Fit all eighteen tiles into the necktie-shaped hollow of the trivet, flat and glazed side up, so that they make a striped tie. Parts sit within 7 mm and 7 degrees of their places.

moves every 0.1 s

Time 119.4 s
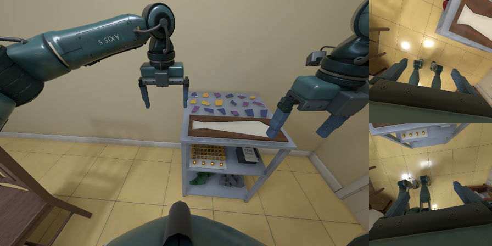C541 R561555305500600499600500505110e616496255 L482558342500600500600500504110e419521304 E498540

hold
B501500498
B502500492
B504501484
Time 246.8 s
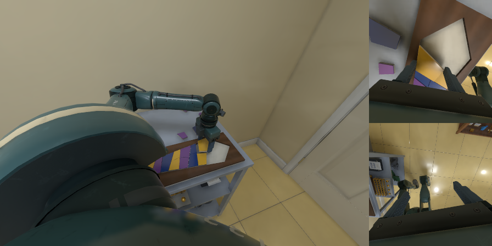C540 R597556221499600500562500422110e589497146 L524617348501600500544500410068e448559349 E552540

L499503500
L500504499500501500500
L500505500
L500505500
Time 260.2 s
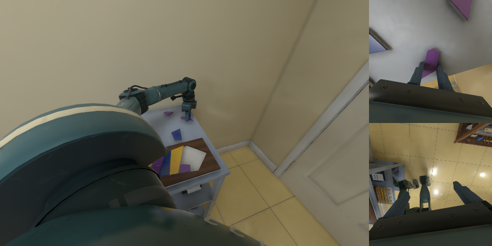C540 R596558222499600500562500422110e588498147 L505625407501600500527499596032e454563351 E552540

hold
hold
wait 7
L499494500
L499488499500501500500
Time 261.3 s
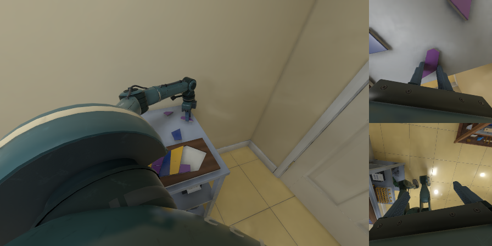C540 R596558222499600500562500422110e588498147 L505624407501600500527499596031e454563351 E552540

L499481492500505500500
L500479482500511500500
L498484466500521500500
L497491450500531500500
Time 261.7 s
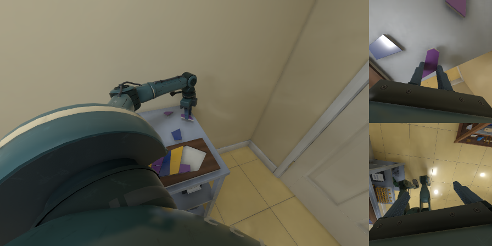C540 R596558222499600500562500422110e588498147 L504617398501600501544499590031e446559350 E552540

L497496437499539501500
L497499429499544501500
L497501425499546500500
L496501426499545500500
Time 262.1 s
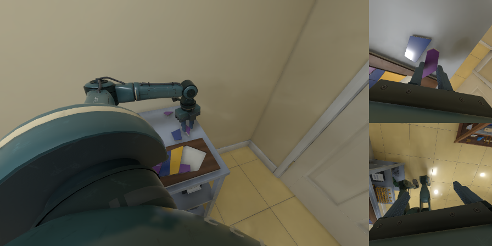C540 R596558222499600500562500422110e588498147 L503616368501600501589499545031e431552345 E552540

L497503433498541501500
L498505442499536501500
L498507459499525500500
L499507476499515500500
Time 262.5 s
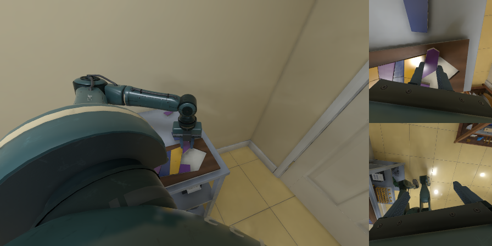C540 R596558222499600500562500422110e588498147 L502618343500600501600500494031e427550343 E552540

L500505489499507500500
hold
hold
hold
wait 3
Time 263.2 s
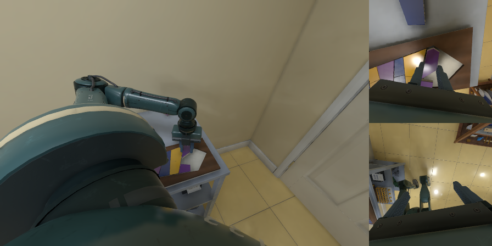C540 R596558222499600500562500422110e588498147 L502619341501600500599499488031e427550343 E552540

hold
L501501500500501500500
L501502500
L500504500
L500505500
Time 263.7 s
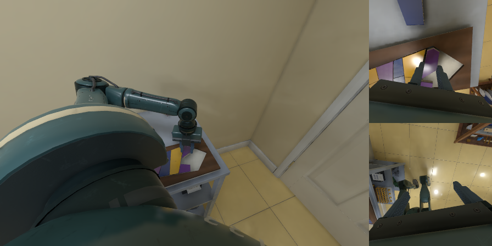C540 R596558222499600500562500422110e588498147 L502620341501600500599499487031e428551343 E552540

L500505500
L499504500
L497502501
L497501502
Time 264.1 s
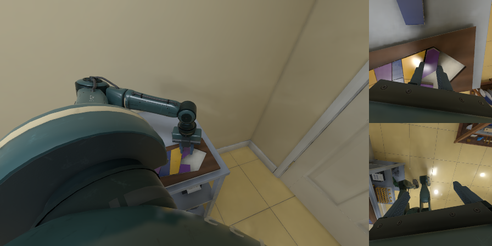C540 R596558222499600500562500422110e588498147 L501622341501600500599499487031e427551343 E552540

L498500501
hold
hold
L500500500500500500510
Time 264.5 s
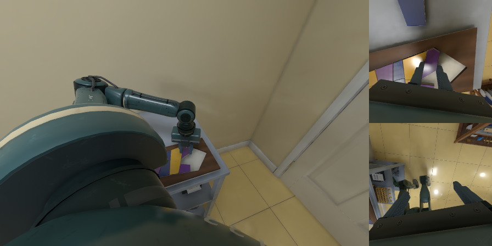C540 R596558222499600500562500422110e588498147 L501622341501600500599499487031e427550343 E552540

L500500500500500500508
hold
hold
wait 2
L500495500
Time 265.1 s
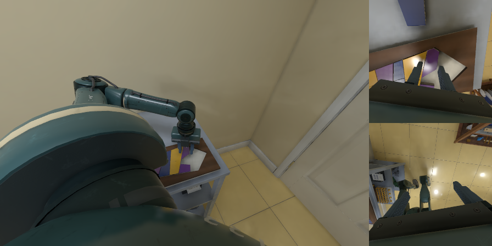C540 R596558222499600500562500422110e588498147 L501622341501600500599499487039e427550343 E552540

L500490501500501500500
L498488506500504500500
L495488514500507500513
L490491527500514500500
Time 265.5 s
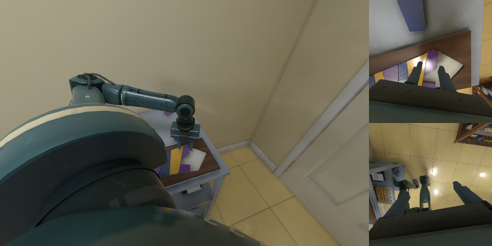C540 R596558222499600500562500422110e588498147 L500617344501600500598499481044e425548342 E552540

L486495540500521500500
L483498551500526500500
L480500556500530500500
L478500558500531500500
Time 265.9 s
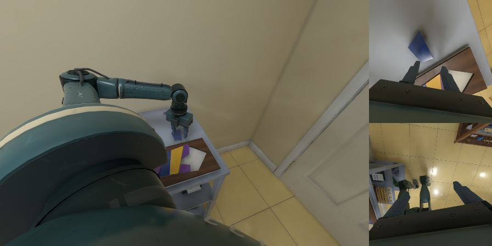C540 R596558222499600500562500422110e588498147 L492615365501600499584499446052e423544340 E552540

L479500558501532500500
L480500559501532500500
L479500559501532500500
L479501558501532500500
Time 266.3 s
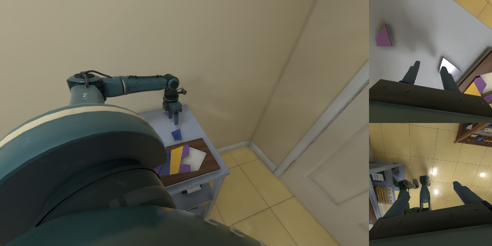C540 R596558222499600500562500422110e588498147 L483615392501600500550499413052e426548343 E552540

L480501558501531501500e526516513
L482505553501528501500
L485509545501524500500
L489513531500518500500
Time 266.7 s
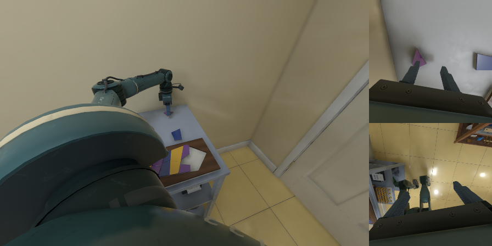C540 R596558222499600500562500422110e588498147 L474617415502600500510499401052e439555348 E552540

L494513519501511501500
L498508509501505501500
L500503503
hold
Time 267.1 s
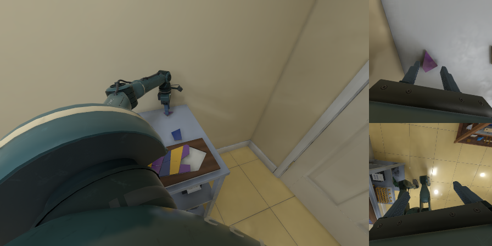C540 R596558222499600500562500422110e588498147 L472621420501600500500500400052e446558350 E552540

hold
hold
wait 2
L500504500
L501509499
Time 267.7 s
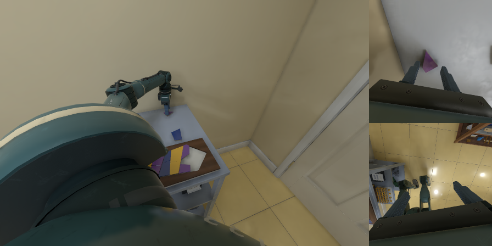C540 R596558222499600500562500422110e588498147 L472622420501600500500500400052e446558350 E552540

L501510499501501500500
L500508500
L500504500
L501502500
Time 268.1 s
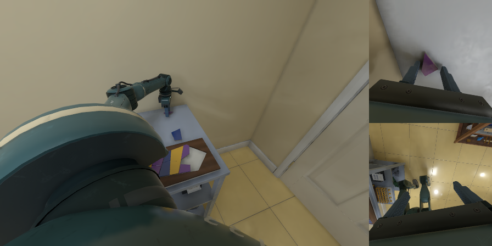C540 R596558222499600500562500422110e588498147 L473625420501600501499501400052e446559350 E552540

hold
hold
L500500500500500500476
hold
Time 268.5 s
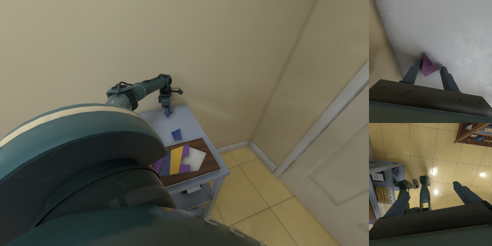C540 R596558222499600500562500422110e588498147 L473625420501600501499501400048e446559350 E552540

hold
hold
hold
hold
L500494500
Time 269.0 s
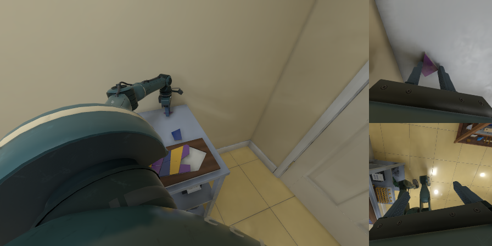C540 R596558222499600500562500422110e588498147 L473625420501600501499501400039e446559350 E552540

L500488499
L502481493500498500500
L505479484500496500500
L510484470500493500500
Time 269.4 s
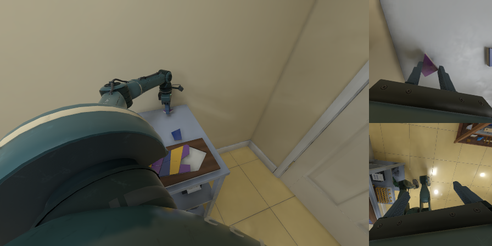C540 R596558222499600500562500422110e588498147 L474619417501600501501501400039e440556348 E552540

L515491455499490500500
L519496443499487500500
L521499435499485500500
L522501432499485499500
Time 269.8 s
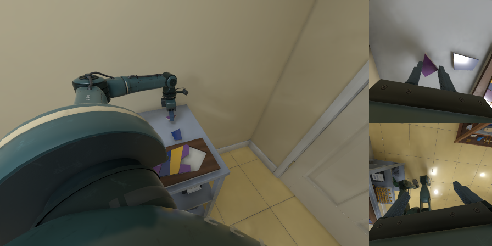C540 R596558222499600499562500422110e588498147 L482616393500600502521501402039e426548342 E552540

L523501432499484499500
L523500433499484500500
L523500433499485500500
L522501433499485499500
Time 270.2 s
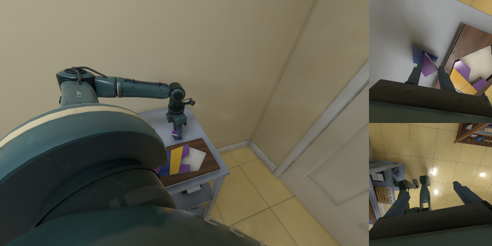C540 R596558222499600499562500422110e588498147 L492616363500600501543501410039e422543340 E552540

L522501434499485499500
L521503440499486500500
L518505449499488500500
L513507464499491499500
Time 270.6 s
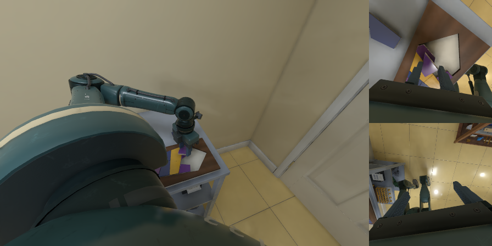C540 R596558222499600499562500422110e588498147 L500617339500600501559500419039e426549343 E552540

L508507479499495499500e511508505
L503504490500498500500e505502503
L501500498500499500500
L500500500
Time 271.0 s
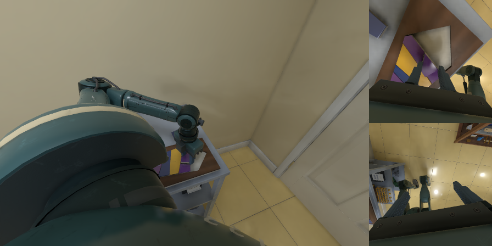C540 R596558222499600500562500422110e588498147 L502619330501600500565500424039e429552344 E552540

hold
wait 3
L500501500
L500502500
L500504500
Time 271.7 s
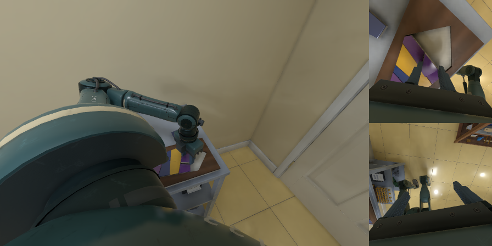C540 R596558222499600500562500422110e588498147 L502619330501600500565499424039e429552344 E552540

L500505500
L500505500
L500504500
L500503500
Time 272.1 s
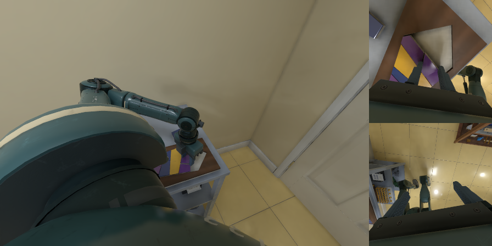C540 R596558222499600500562500422110e588498147 L502621330501600500565499424039e429552344 E552540

L499502500
hold
L499500499
hold
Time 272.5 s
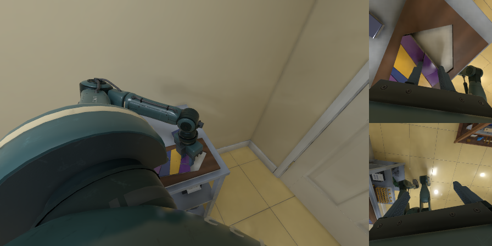C540 R596558222499600500562500422110e588498147 L502622330501600500565499424039e429552344 E552540

hold
hold
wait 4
L500500500500500500510
L500500500500500500508
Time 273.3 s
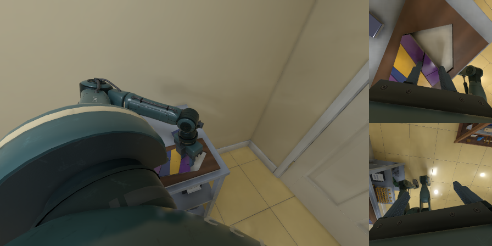C540 R596558222499600500562500422110e588498147 L502622330501600500565499424042e429552344 E552540

hold
hold
hold
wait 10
L500495500
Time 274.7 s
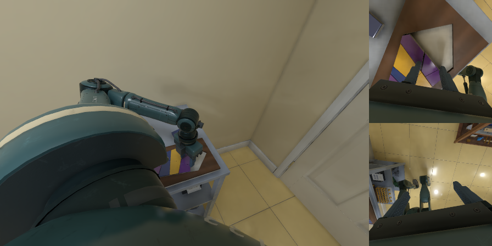C540 R596558222499600500562500422110e588498147 L502622330501600500565499424047e429552344 E552540

L499490501
L494488503500498500500
L486488507500495500521
L473491514500491500500
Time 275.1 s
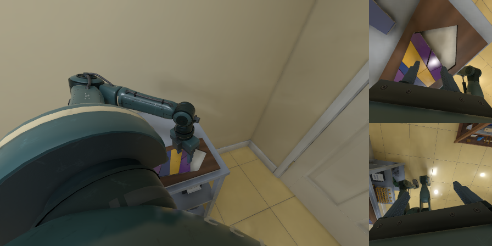C540 R596558222499600500562500422110e588498147 L498616333501600500569500428057e425548342 E552540

L461495520500487500500
L451499524500483500500
L445500528500481500500
L442499529500480500500
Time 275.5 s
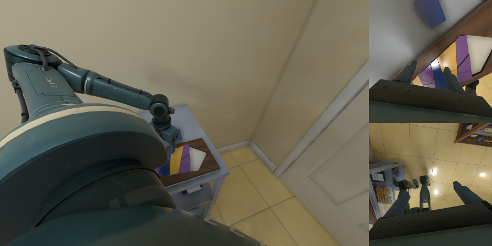C540 R596558222499600500562500422110e588498147 L478616342501600500584499445068e412528329 E552540

L442500529500480500500e483469467
L442500529500480501500e487479472
L442500530500480501500e490485477
L443500529500480500500
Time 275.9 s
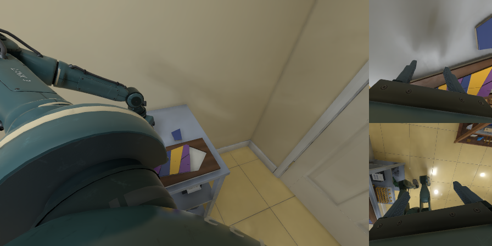C540 R596558222499600500562500422110e588498147 L449616357501600500597499477068e406517316 E552540

L443500529500480500500
L442499529500480501500
L442500529500480501500
L443500529501480500500
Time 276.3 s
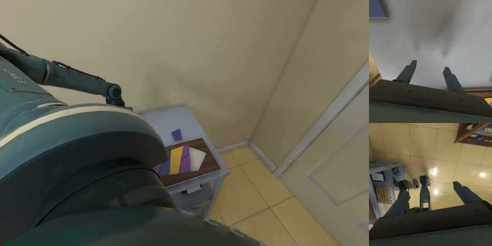C540 R596558222499600500562500422110e588498147 L427616368501600500600499505068e404516312 E552540

L443500529501480500500
L443500529500480501500
L444501529500480501500
L449505526500482501500
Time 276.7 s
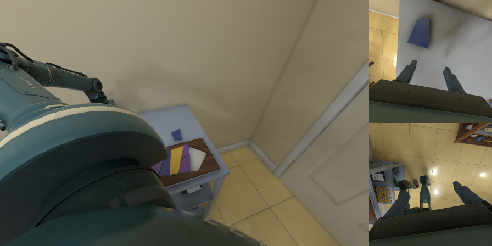C540 R596558222499600500562500422110e588498147 L398616383501600500592499538068e404523316 E552540

L456509522500485501500
L469512516500489500500
L482513510501493500500
L492508505501497501500
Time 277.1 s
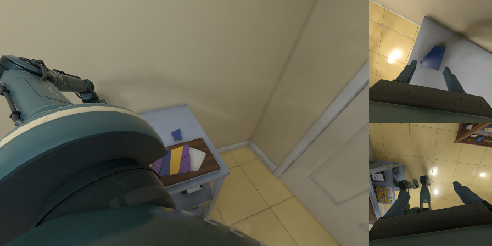C540 R596558222499600500562500422110e588498147 L387621388502600501586498551068e407532324 E552540

hold
L499500500
hold
hold
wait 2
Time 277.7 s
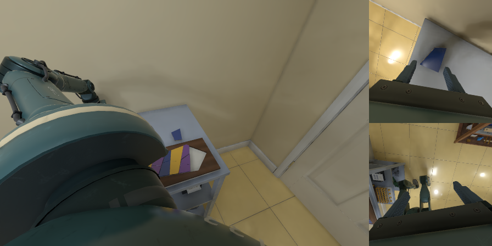C540 R596558222499600500562500422110e588498147 L386621389501600501586499552068e407533324 E552540

L500505500
L500509499499500500500
L501510500
L500508500
